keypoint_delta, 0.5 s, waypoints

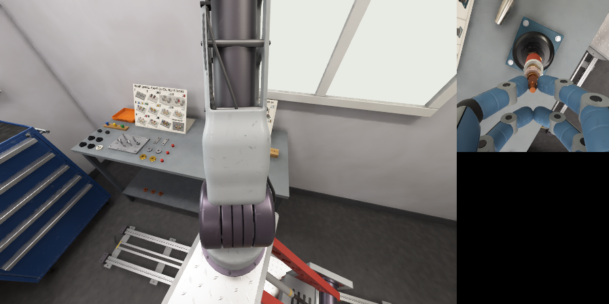R -4 468 583, 0 100 1, 20 1 -98, 7, tips 18 -11 147, 18 12 147, -18 7 146, -18 -7 146. Base. Camera 1518, 0 72 69, 100 0 0

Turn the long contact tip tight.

R502500495488500506510500495t500496500i500504500m500504500r500496500 B500500500
